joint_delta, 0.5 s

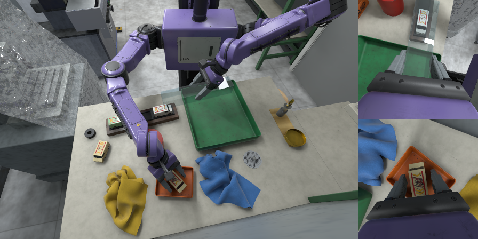R joints 95 24 86 59 83 69 -33, 713 -92 30, 37 39 -85, 73 -69 0, 62. L joints 150 38 57 131 122 41 -12, 364 -13 130, 17 -57 -81, -96 -29 0, 62. Torso joints 587. Base. Camera 822 -58 683, -50 -4 -87, -3 100 -2

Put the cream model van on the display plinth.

R549516502517503548499500 L501501500501500500500490 B500500500
